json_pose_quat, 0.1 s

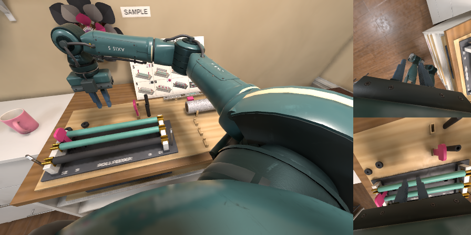R 535 -128 1000, 1 1 -100, -52 -85 -1, 22. L 331 331 1051, 0 0 -100, 34 -94 0, 32. Base. Head -45 45. Camera 87 -57 1296, 50 -50 -71, -71 -71 0
{"right": {"position": [0.535, -0.128, 1.000], "rotation": [0.004, -0.963, 0.270, -0.005], "gripper": 0.022}, "left": {"position": [0.331, 0.331, 1.051], "rotation": [0.001, 0.985, 0.175, 0.001], "gripper": 0.032}, "base": [0.000, 0.000, 0.000], "head": [-0.785, 0.787]}

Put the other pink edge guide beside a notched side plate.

{"right": {"position": [0.529, -0.188, 1.000], "rotation": [0.002, -0.963, 0.270, -0.002]}, "left": {"rotation": [0.000, 0.985, 0.175, 0.001]}, "head": [-0.783, 0.787]}
